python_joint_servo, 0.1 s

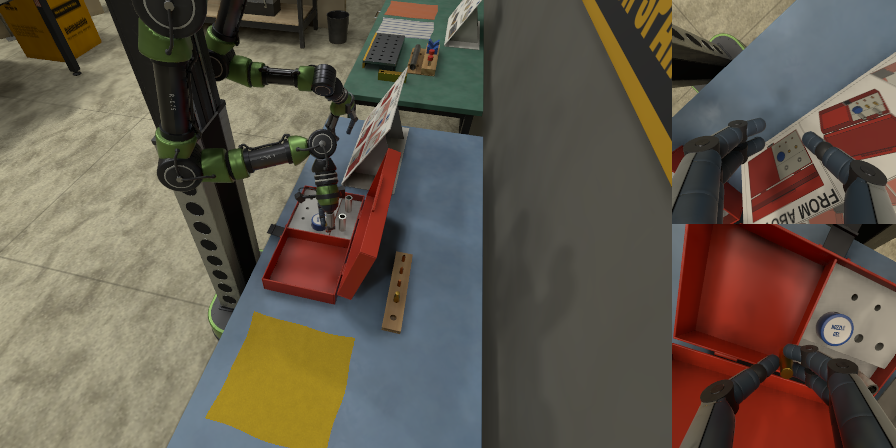R joints -24 -19 117 -39 -96 -95, 339 -176 131, -1 2 -100, -42 91 2, 5, tips 0 -13 145, 12 8 146, -12 11 147. L joints 6 -35 124 -28 -59 -132, 285 286 118, 0 0 -100, 71 71 0, 40, tips 0 29 145, 12 -28 147, -12 -28 147. Torso joints 835. Base. Camera 523 -902 947, -15 66 -74, 98 21 0
right.servo_j([-0.421, -0.339, 2.035, -0.678, -1.668, -1.659])
right.gripper.move(0.005)
right.move_thumb(0.000, -0.013, 0.145)
right.move_index(0.012, 0.008, 0.146)
right.move_middle(-0.012, 0.011, 0.147)
left.servo_j([0.100, -0.616, 2.157, -0.494, -1.022, -2.308])
left.gripper.move(0.040)
left.move_thumb(0.000, 0.029, 0.145)
left.move_index(0.012, -0.028, 0.147)
left.move_middle(-0.012, -0.028, 0.147)
torso.move(0.835)
base.move(0.000, 0.000, 0.000)

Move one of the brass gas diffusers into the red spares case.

right.servo_j([-0.642, -0.312, 2.001, -0.661, -1.657, -1.645])
right.gripper.move(0.000)
right.move_thumb(0.000, -0.007, 0.142)
right.move_index(0.012, 0.005, 0.145)
right.move_middle(-0.012, 0.005, 0.144)
base.move(0.000, 0.000, 0.001)
